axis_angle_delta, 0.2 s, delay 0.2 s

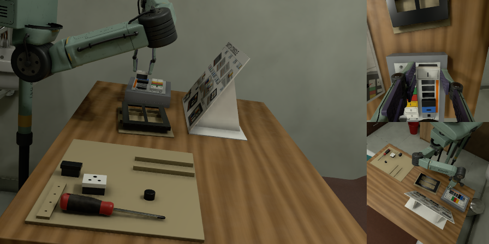R 406 411 138, 0 -1 -100, -96 -26 1, 44. Base. Camera 939 -1144 454, -21 93 -29, 96 26 14

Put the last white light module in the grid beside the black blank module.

position: -2.7 9.1 -1.2; rotation: 0.46 -0.25 0.85 1.7; gripper: 3.3
base: 0.0 0.0 0.0
